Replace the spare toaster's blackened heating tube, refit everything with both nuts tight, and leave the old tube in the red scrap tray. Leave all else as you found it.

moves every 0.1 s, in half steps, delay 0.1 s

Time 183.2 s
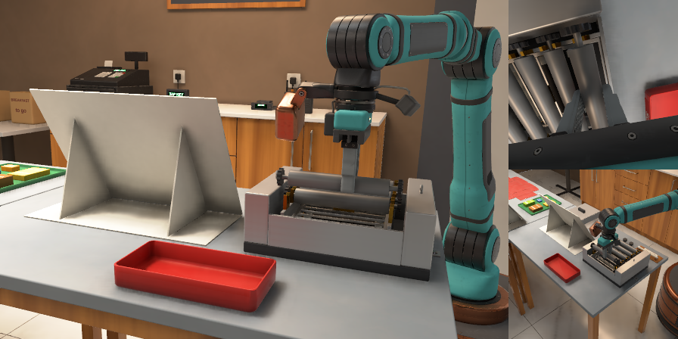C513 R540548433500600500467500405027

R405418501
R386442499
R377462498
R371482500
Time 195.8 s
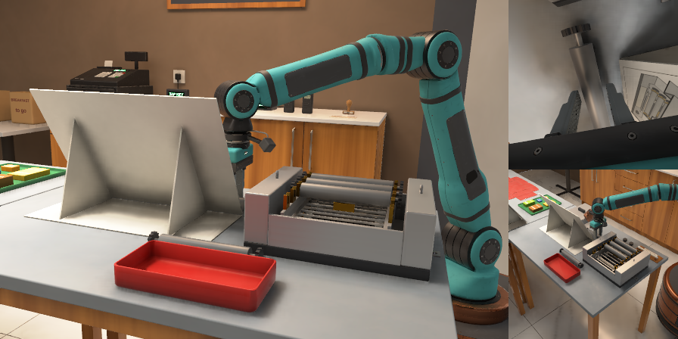C513 R491576504500600500467500406037

R553392458
R570408441
R585428430
R593444421
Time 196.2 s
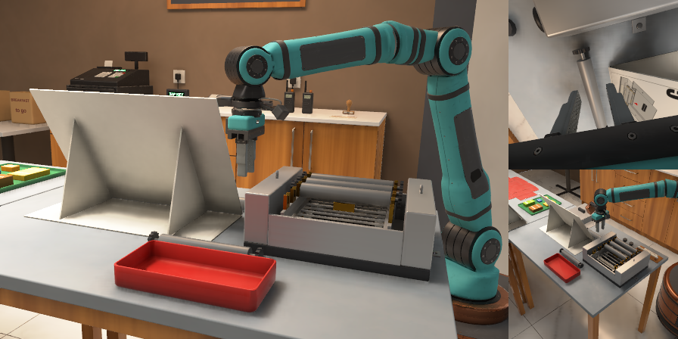C513 R498558498500600500467500406037

R598458417
R602468415
R603476415
R604480416
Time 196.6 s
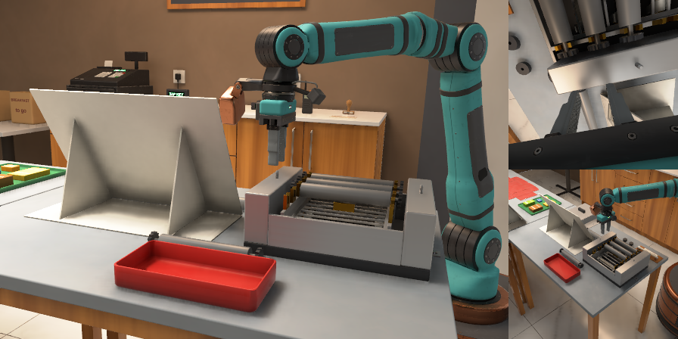C513 R515550483500600501467500406037

R603482415
R602482415
R601486415
R597492419
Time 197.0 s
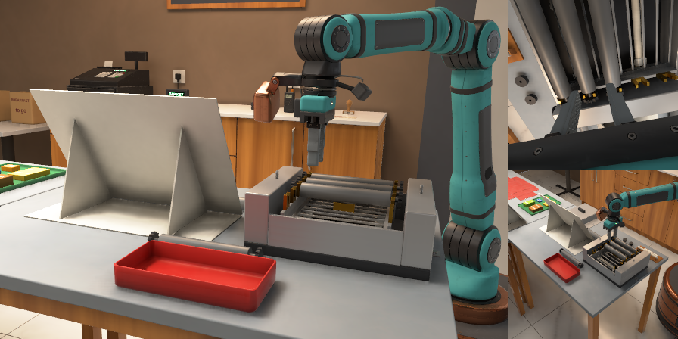C513 R533547468500600501467501406037

R575510437
R549524459
R524524483
hold
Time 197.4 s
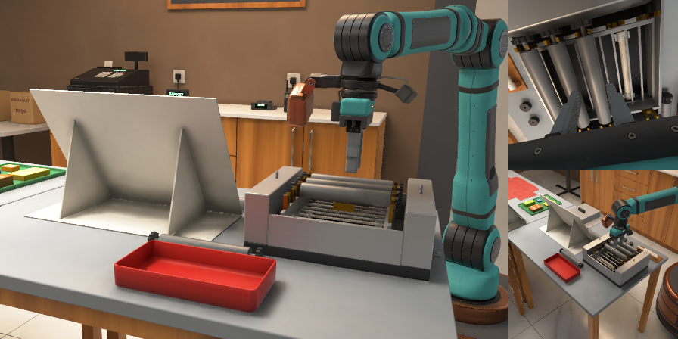C513 R547548456500600501467501406037

hold
hold
hold
hold
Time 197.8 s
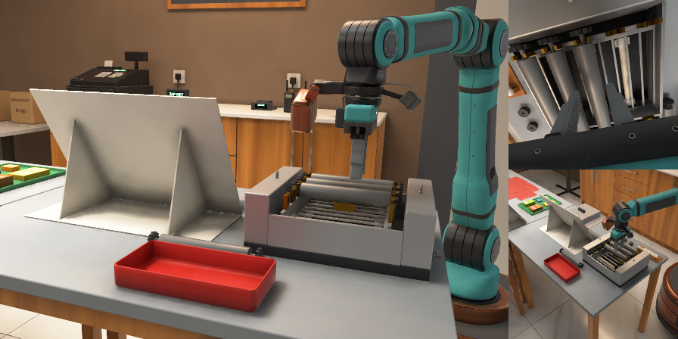C513 R548550455500600500467500406037

hold
R499498503
hold
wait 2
R503514501
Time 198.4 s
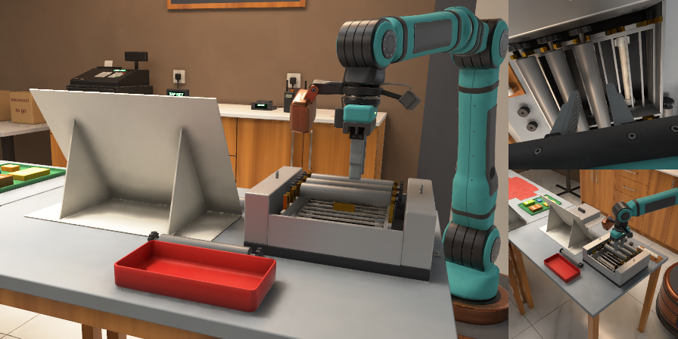C513 R548550455500600500467500406037

R503532503
R503546501500498500500
R501546502
R501538502
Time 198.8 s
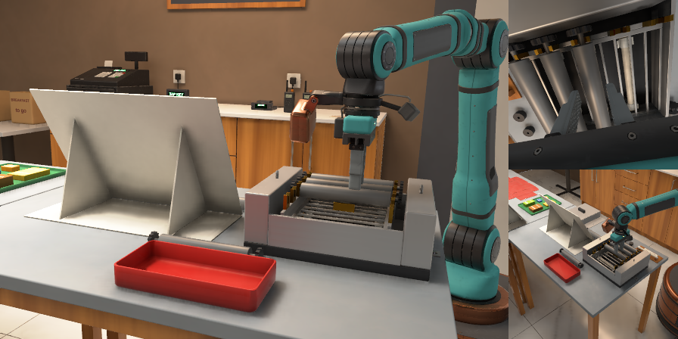C513 R548556455500600500467501405037

R501530502
R503516501
R501506502
hold
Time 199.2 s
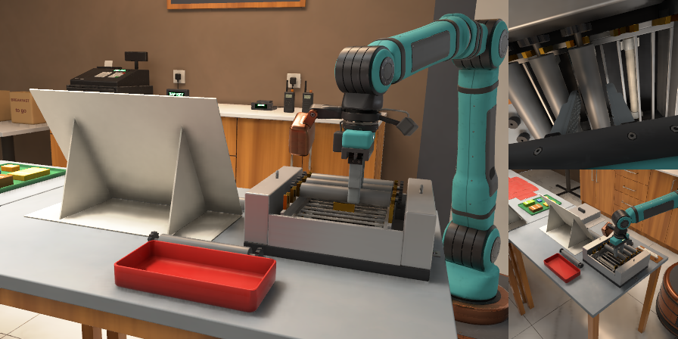C513 R548561455500600500468500405037

R501498502498500501463
hold
hold
hold
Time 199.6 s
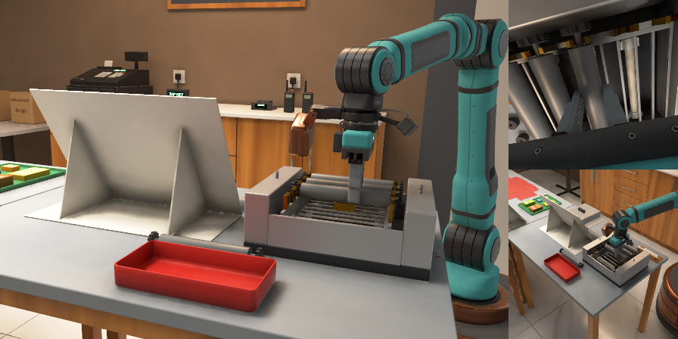C513 R548561455500600500468500405027

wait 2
R503482501
R501466502
R501442504
R494424508
R479414526
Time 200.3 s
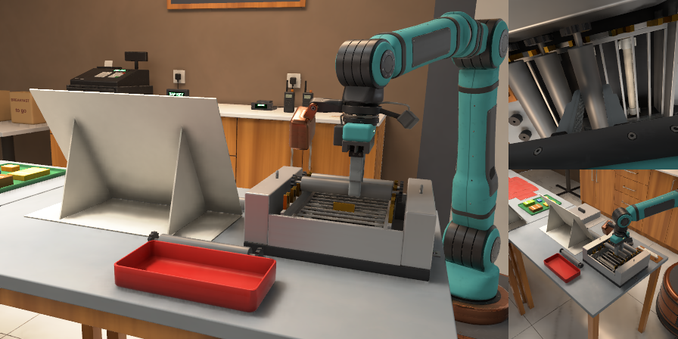C513 R548557455500600500468500405027

R459412548
R440430571
R426450586
R420472595
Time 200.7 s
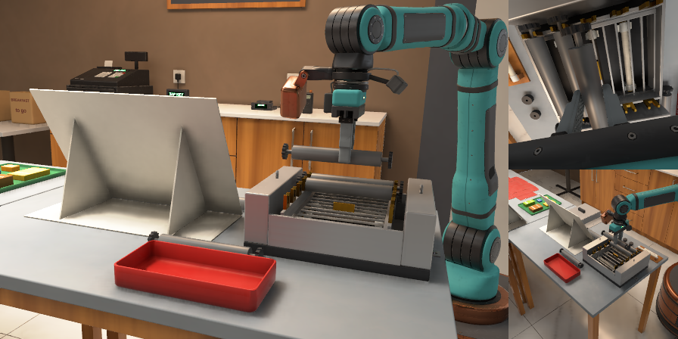C513 R544544460500600499468500405027

R417484598
R417494598503500501500
R417500598
R417508598
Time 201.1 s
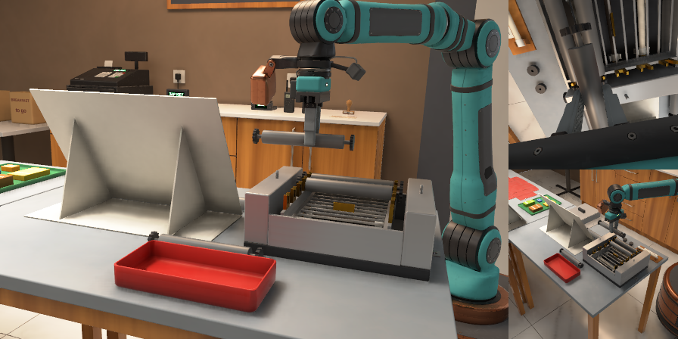C513 R527539479501600499468499405027

R419514597
R418524595
R421536592
R426550586
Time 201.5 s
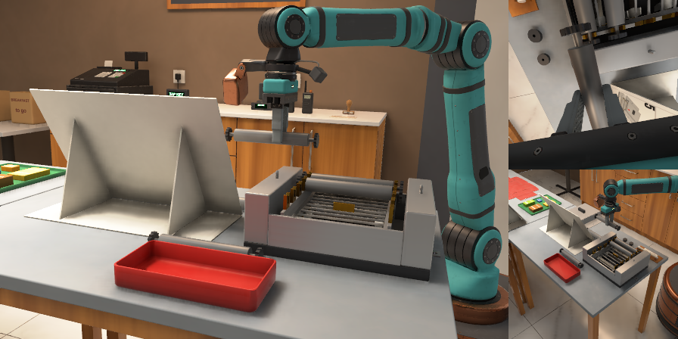C513 R512541496501600500468500405027

R432564580
R441582569
R453598554
R470610537
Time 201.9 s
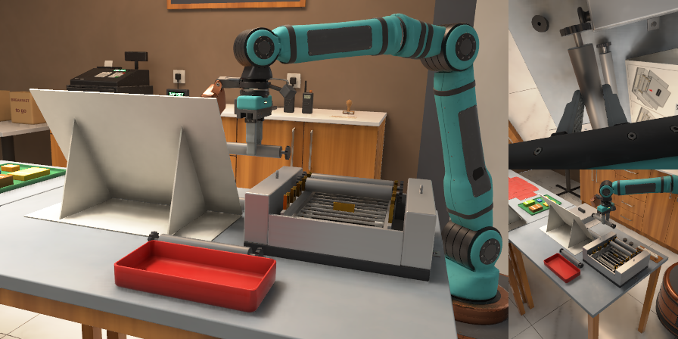C513 R499552511501600500468500405027

R482614523
R493604511
R499584503
R504554499
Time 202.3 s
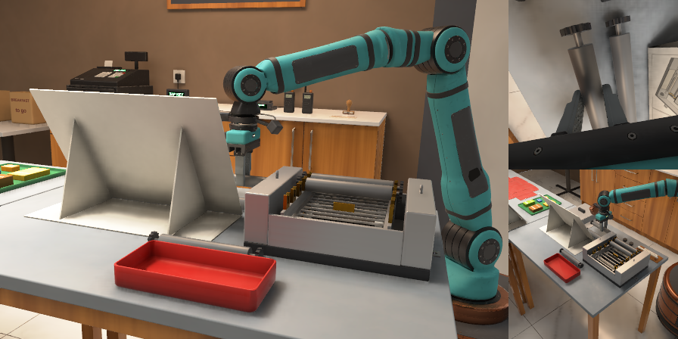C513 R495573516501600500468500405027

R504530499
R504512499
R502502499
hold
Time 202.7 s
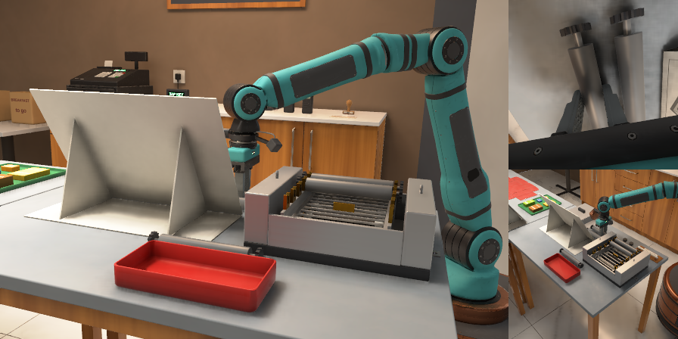C513 R495581516500600500468500405027

hold
R502500499500500500510
hold
hold
R503496501
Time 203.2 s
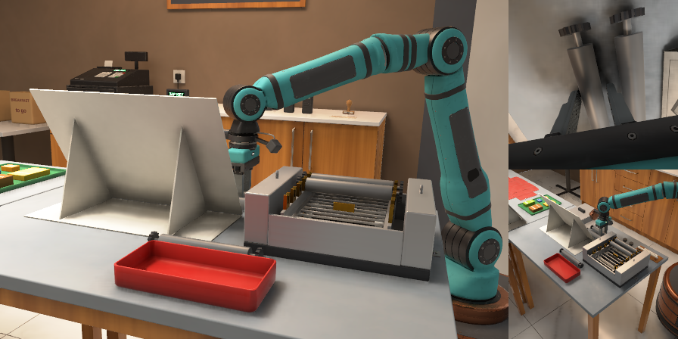C513 R495581516501600500468500405037

hold
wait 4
R504496499
hold
hold
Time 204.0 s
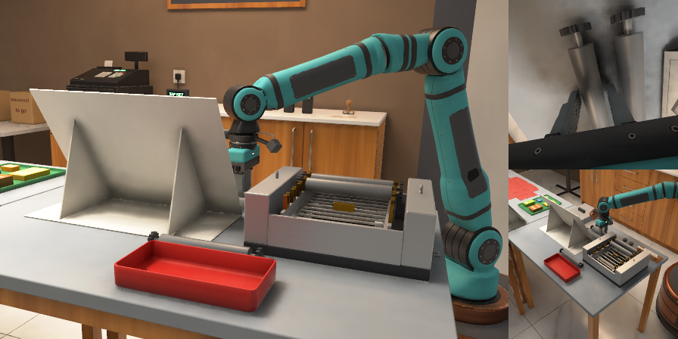C513 R495581516500600500468500405037

hold
R504468499
R505438496
R515402489
R530388475
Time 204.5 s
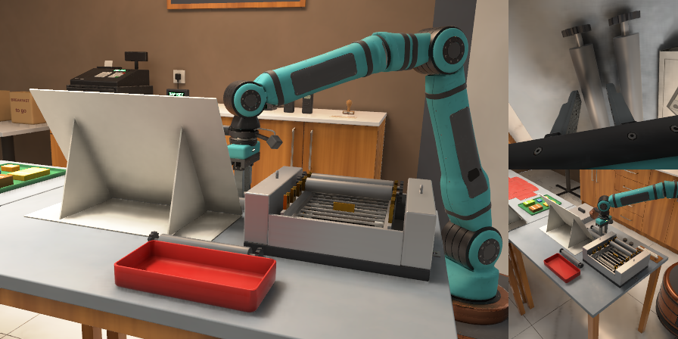C513 R495577516500600500468500405037

R553392457
R570406440
R585430428
R594444421
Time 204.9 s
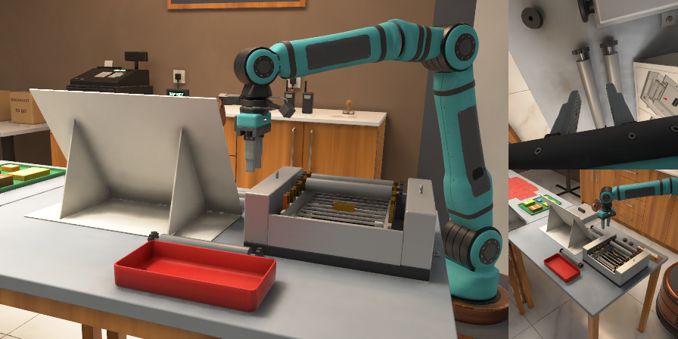C513 R502558509500600500468500405037

R599460418
R602468414
R601476412
R603478412
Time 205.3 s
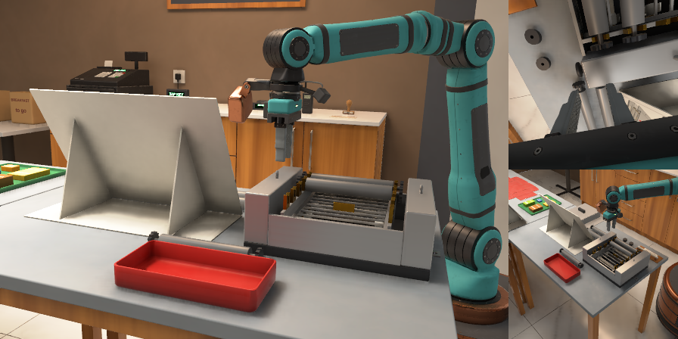C513 R519550495500600501468500405037

R603482412
R603482412
R601486412
R597492418
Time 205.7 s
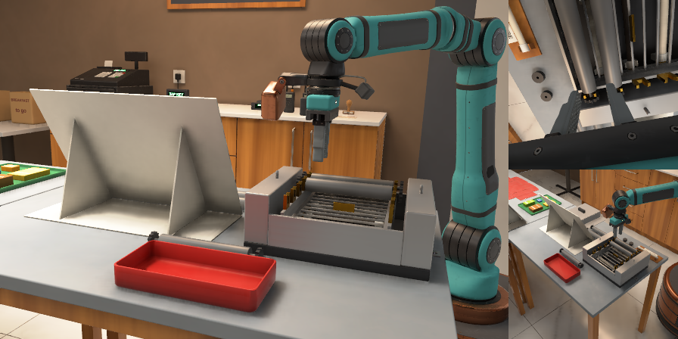C513 R537547479500600501468500405037

R576508438
R550524460
R523526481
hold
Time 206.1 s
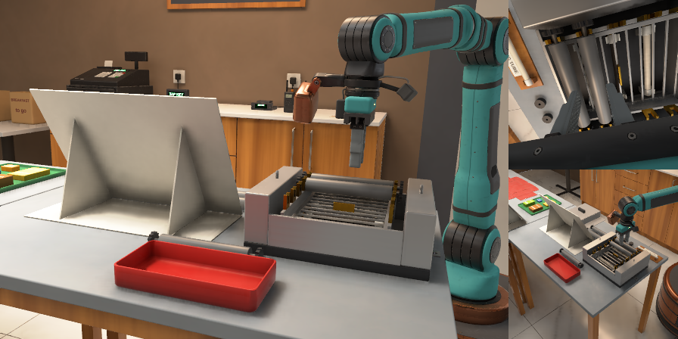C513 R551548467500600501468501405037

hold
hold
hold
hold
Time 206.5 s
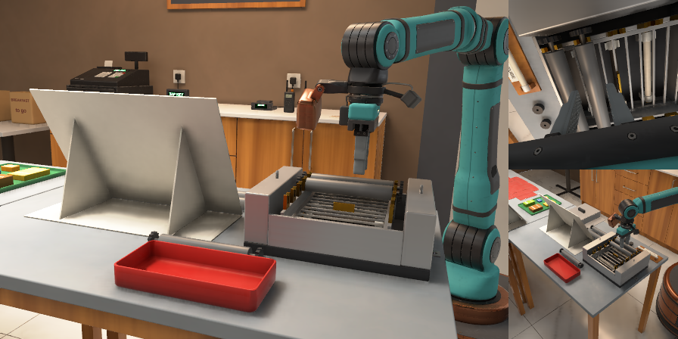C513 R552550466500600500468500405037

hold
R501498502
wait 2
R501514502
R501532502
R501546502
R501546502
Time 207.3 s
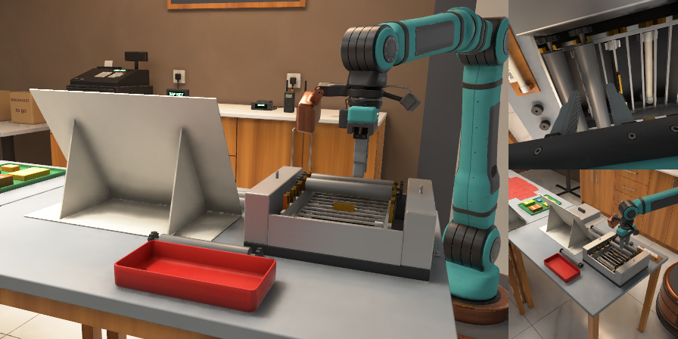C513 R552552466500600500468500405037

R501538502
R501530502
R503516501
hold
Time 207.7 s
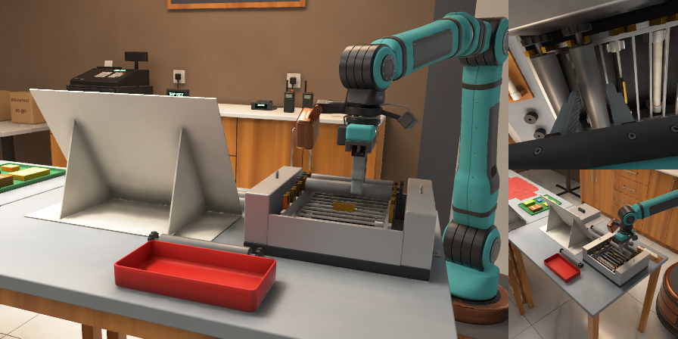C513 R552560466500600500468500405037

hold
R501496502500500500463
hold
R501498502
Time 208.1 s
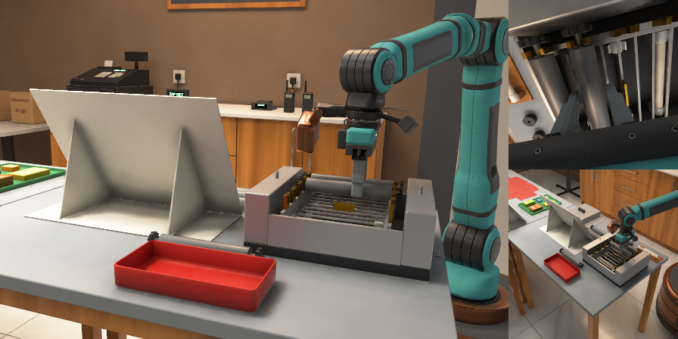C513 R552561466500600500468500405033

hold
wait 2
R501484502
R501466502
R499438504
